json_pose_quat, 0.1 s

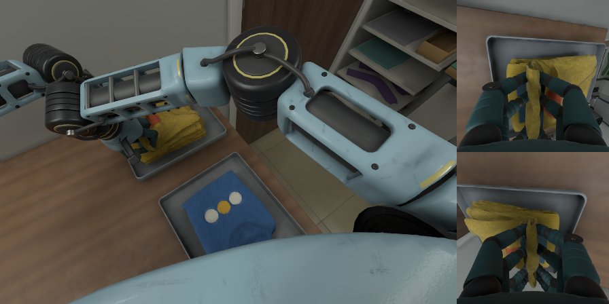R 459 127 77, 28 -22 -94, -33 89 -30, 4, tips 19 -12 129, 19 9 128, -19 9 129, -19 -11 130. L 561 164 77, 21 -24 -95, 33 -89 30, 4, tips 19 10 129, 19 -10 129, -19 -10 129, -19 10 130. Base. Head -14 60. Camera 119 -15 539, 48 -12 -87, -25 -97 0
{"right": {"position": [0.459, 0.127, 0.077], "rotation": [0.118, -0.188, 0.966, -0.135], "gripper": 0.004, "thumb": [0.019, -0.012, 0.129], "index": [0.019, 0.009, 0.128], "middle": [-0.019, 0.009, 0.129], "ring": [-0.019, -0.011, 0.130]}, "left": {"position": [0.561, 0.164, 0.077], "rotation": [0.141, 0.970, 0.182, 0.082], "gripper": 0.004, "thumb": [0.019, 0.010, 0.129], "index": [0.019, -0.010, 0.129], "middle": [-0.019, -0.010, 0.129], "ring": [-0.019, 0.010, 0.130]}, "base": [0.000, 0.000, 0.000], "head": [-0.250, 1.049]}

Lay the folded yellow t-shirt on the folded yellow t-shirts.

{"right": {"position": [0.457, 0.133, 0.070], "rotation": [0.119, -0.188, 0.966, -0.134], "gripper": 0.000, "thumb": [0.019, 0.011, 0.116], "index": [0.019, -0.024, 0.105], "middle": [-0.019, -0.023, 0.105], "ring": [-0.019, 0.023, 0.106]}, "left": {"position": [0.559, 0.169, 0.070], "rotation": [0.138, 0.970, 0.182, 0.083], "gripper": 0.000, "thumb": [0.019, -0.012, 0.116], "index": [0.019, 0.023, 0.106], "middle": [-0.019, 0.023, 0.106], "ring": [-0.019, -0.025, 0.105]}, "head": [-0.253, 1.048]}
